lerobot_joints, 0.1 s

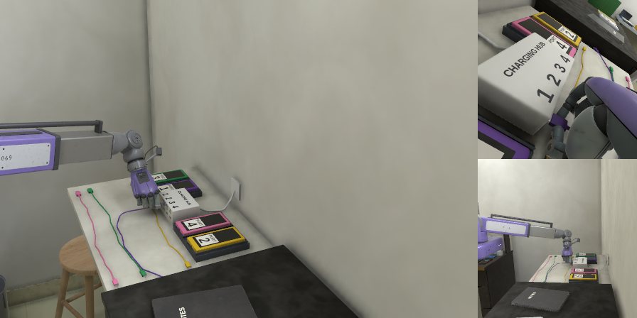R joints -27 77 169 -35 -90 125, 654 183 10, 14 1 -99, -2 -100 -2, 0, tips 16 36 104, 19 60 104, 7 33 70, -8 29 64, -17 31 56. Torso joints 704. Base. Camera 263 -1152 781, 42 82 -39, 89 -45 3
{"j1.pos": -27.3, "j2.pos": 77.1, "j3.pos": 169.2, "j4.pos": -34.8, "j5.pos": -89.7, "j6.pos": 125.4, "grip.pos": 0, "thumb_x.pos": 15.8, "thumb_y.pos": 36.1, "thumb_z.pos": 103.5, "index_x.pos": 18.8, "index_y.pos": 59.7, "index_z.pos": 104.1, "middle_x.pos": 6.9, "middle_y.pos": 32.6, "middle_z.pos": 69.7, "ring_x.pos": -7.8, "ring_y.pos": 28.9, "ring_z.pos": 64.2, "little_x.pos": -17.1, "little_y.pos": 30.9, "little_z.pos": 56.5, "t1.pos": 703.9, "forward.pos": 0.0, "left.pos": 0.0, "turn_left.pos": 0.0}

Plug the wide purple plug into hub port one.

{"j1.pos": -27.2, "j2.pos": 77.1, "j3.pos": 172.2, "j4.pos": -34.8, "j5.pos": -89.7, "j6.pos": 125.2, "grip.pos": 0, "thumb_x.pos": 20.5, "thumb_y.pos": 56.9, "thumb_z.pos": 88.2, "index_x.pos": 24.0, "index_y.pos": 37.7, "index_z.pos": 86.1, "middle_x.pos": 6.9, "middle_y.pos": 32.5, "middle_z.pos": 70.3, "ring_x.pos": -8.1, "ring_y.pos": 29.2, "ring_z.pos": 63.0, "little_x.pos": -16.6, "little_y.pos": 31.0, "little_z.pos": 57.7, "t1.pos": 703.9, "forward.pos": 0.1, "left.pos": -0.1, "turn_left.pos": 0.0}
